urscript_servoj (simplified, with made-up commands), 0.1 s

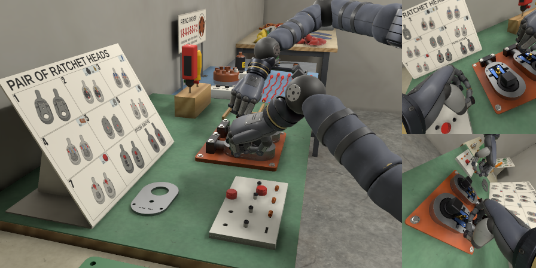R joints 105 72 -121 116 96 -32 -34, 494 -253 45, 25 -6 -97, 39 92 4, 0, tips 18 38 106, 19 56 108, 6 44 74, -10 40 66, -22 39 60. L joints 49 24 -55 109 40 -71 50, 526 -26 53, -5 -34 -94, -93 35 -8, 0, tips 18 -37 106, 19 -55 108, 6 -44 68, -10 -41 61, -21 -40 55. Torso joints 681. Base. Camera 681 778 422, -6 -93 -37, -100 6 0
right: servoj([1.8383, 1.2489, -2.1100, 2.0189, 1.6689, -0.5580, -0.5930])
right: rq_move(255)
right: set_thumb([0.018, 0.038, 0.106])
right: set_index([0.019, 0.056, 0.108])
right: set_middle([0.006, 0.044, 0.074])
right: set_ring([-0.010, 0.040, 0.066])
right: set_little([-0.022, 0.039, 0.060])
left: servoj([0.8593, 0.4252, -0.9546, 1.9020, 0.7040, -1.2457, 0.8770])
left: rq_move(255)
left: set_thumb([0.018, -0.037, 0.106])
left: set_index([0.019, -0.055, 0.108])
left: set_middle([0.006, -0.044, 0.068])
left: set_ring([-0.010, -0.041, 0.061])
left: set_little([-0.021, -0.040, 0.055])
set_torso([0.681])
set_base([0.000, 0.000, 0.0000])

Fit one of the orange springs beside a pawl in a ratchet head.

right: servoj([1.8367, 1.2492, -2.1102, 2.0180, 1.6709, -0.5563, -0.5959])
right: set_thumb([0.017, 0.037, 0.107])
right: set_index([0.018, 0.056, 0.108])
right: set_middle([0.006, 0.044, 0.075])
right: set_little([-0.021, 0.039, 0.059])
left: servoj([0.8970, 0.2933, -1.0101, 1.8087, 0.6550, -1.2746, 0.9288])
left: set_thumb([0.018, -0.038, 0.105])
left: set_index([0.019, -0.053, 0.107])
set_base([0.000, 0.000, -0.0001])
